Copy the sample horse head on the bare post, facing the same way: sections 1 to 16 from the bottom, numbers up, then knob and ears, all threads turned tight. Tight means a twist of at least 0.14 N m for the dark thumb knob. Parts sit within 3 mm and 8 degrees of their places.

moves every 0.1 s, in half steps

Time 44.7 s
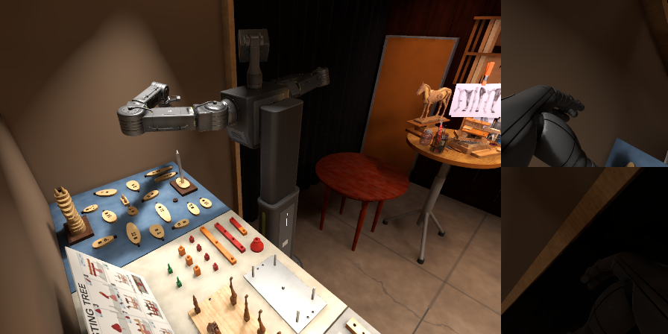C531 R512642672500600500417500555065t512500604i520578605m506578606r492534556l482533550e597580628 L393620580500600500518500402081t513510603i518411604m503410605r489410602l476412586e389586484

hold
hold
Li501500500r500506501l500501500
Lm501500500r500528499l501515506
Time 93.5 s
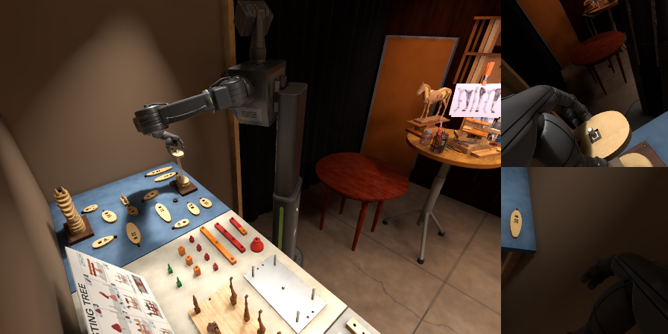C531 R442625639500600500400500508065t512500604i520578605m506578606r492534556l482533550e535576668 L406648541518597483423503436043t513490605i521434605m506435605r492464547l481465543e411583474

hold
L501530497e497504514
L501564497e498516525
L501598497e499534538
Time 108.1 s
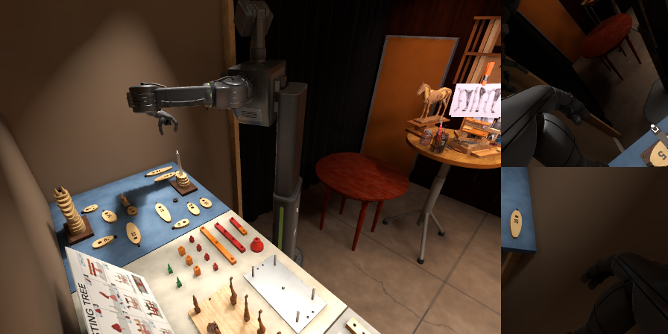C531 R442625638500600500400500507065t512500604i520578605m506578606r492534556l482533550e534576668 L397625551500600499422500438056t513495604i520427605m505427605r492466555l482467550e410564474

B488508543
B484510557
B481512566
B480512570
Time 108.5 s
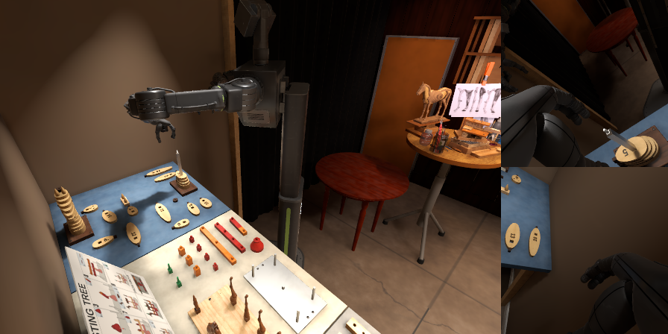C531 R432625619500600500400500492065t512500604i520578605m506578606r492534556l482533550e518576663 L401625526500600500432500427056t513495604i520427605m505427605r492466555l482467550e425564453

L502498499 B481512568
B483510560
B487509547
B491506531
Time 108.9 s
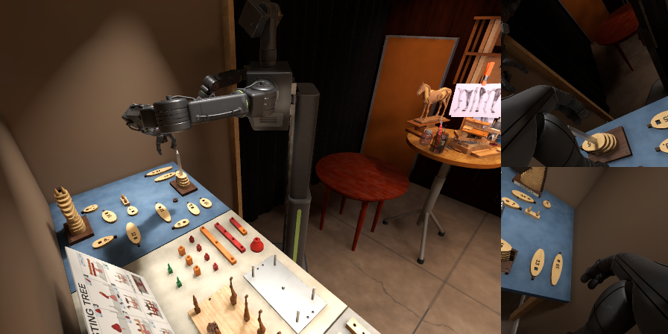C531 R424625596500600500403500475065t512500604i520578605m506578606r492534556l482533550e502576654 L410625499500600500446500416056t513495604i520427605m505427605r492466555l482467550e446564431

B496503515
B498503513
B497508525
B494513542
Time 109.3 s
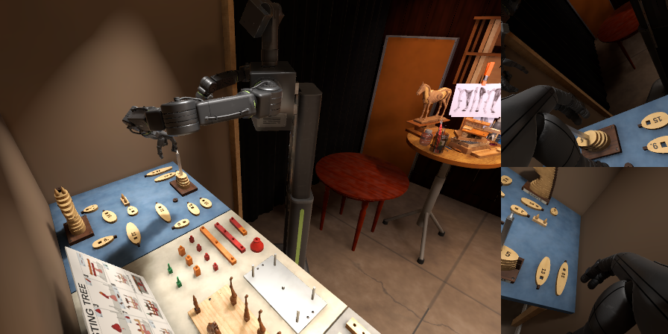C531 R421626589500600500405500470065t512500604i520578605m506578606r492534556l482533550e496576650 L412625492501600499450500413056t513495604i520427605m505427605r492466555l482467550e453564425

B492518556
B491521566
B490522570
B490521568
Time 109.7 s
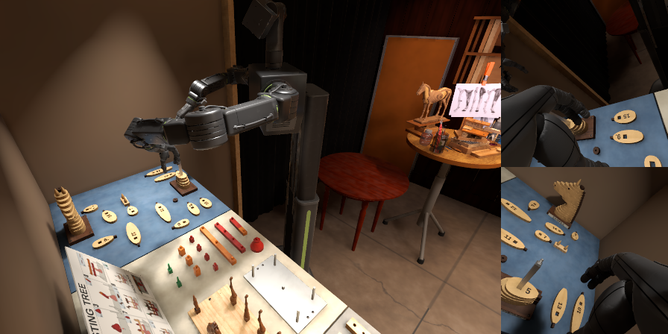C531 R416625559500600500412500453065t512500604i520578605m506578606r492534556l482533550e478576634 L425625461500600500466500406056t513495604i520427605m505427605r492466555l482467550e476564404

B491518560
B493514548
B495510532
B498505516
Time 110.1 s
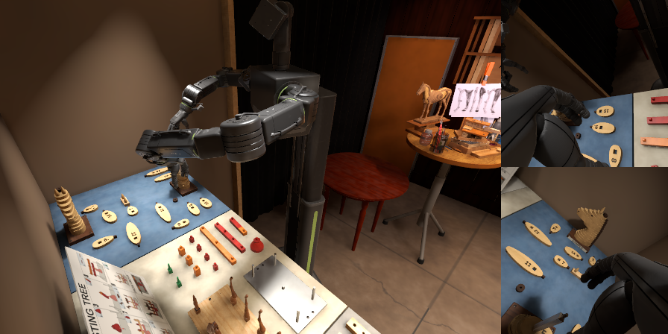C531 R415625536500600500419500441065t512500604i520578605m506578606r492534556l482533550e466576619 L438625441500600500480500402056t513495604i520427605m505427605r492466555l482467550e496564391

B500504512
B502508523
B502515541
B503520556
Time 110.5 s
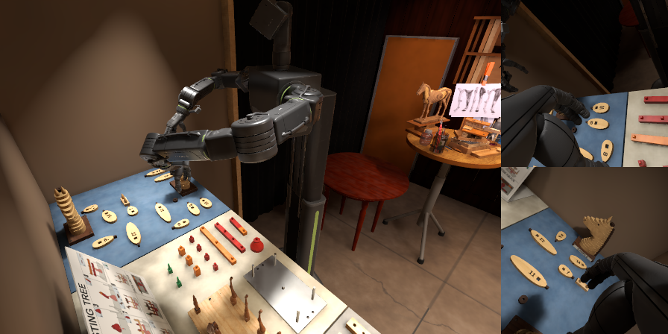C531 R413626527500600499423500436065t512500604i520578605m506578606r492534556l482533550e459576610 L442625433501600499487499401056t513495604i520427605m505427605r492466555l482467550e505564385

B503524566
B503525570
B503525569
B503522562
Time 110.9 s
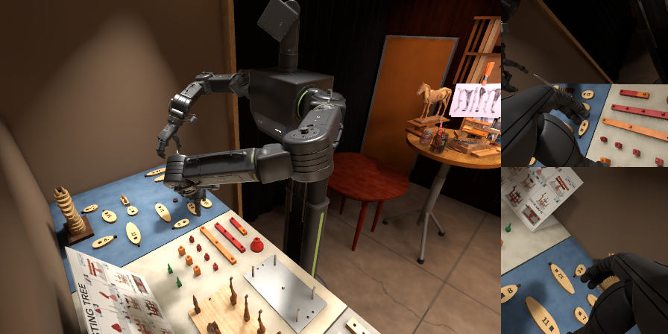C531 R416625489500600500437500422065t512500604i520578605m506578606r492534556l482533550e444576583 L463625403500600500506500400056t513495604i520427605m505427605r492466555l482467550e532564371

B502518550
B501512534
B501506517
B502503512
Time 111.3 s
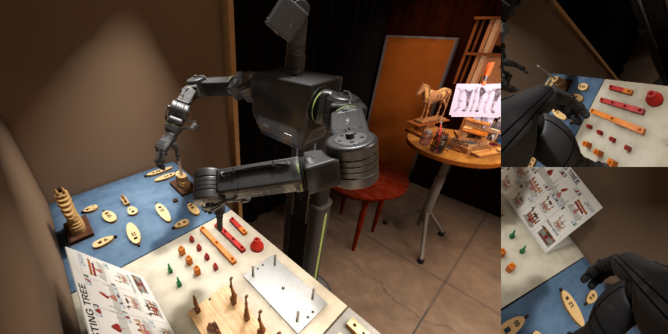C531 R421625471500600500446500416065t512500604i520578605m506578606r492534556l482533550e438576567 L476625390500600500517500401056t513495604i520427605m505427605r492466555l482467550e548564366

B506506522
B510512540
B514518555
B516521565
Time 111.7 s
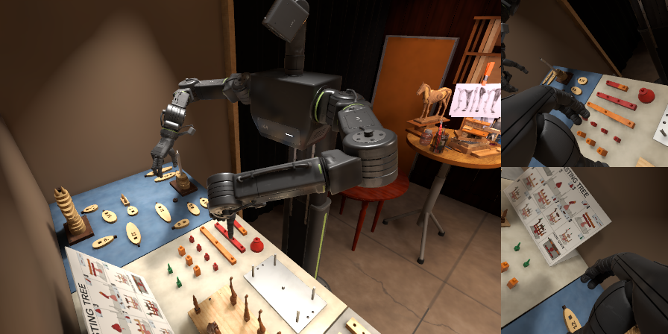C531 R422625455500600499454500411065t512500604i520578605m506578606r492534556l482533550e431576550 L485625380501600499527499404056t513495604i520427605m505427605r492466555l482467550e561564361

B517523569
B516522567
B514519560
B511514547
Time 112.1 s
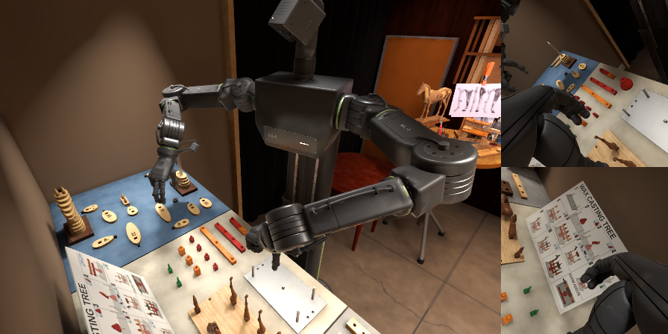C531 R434625419500600500472500404065t512500604i520578605m506578606r492534556l482533550e423576517 L510625357500600501545500410056t513495604i520427605m505427605r492466555l482467550e587564355

B508509531
hold
hold
hold
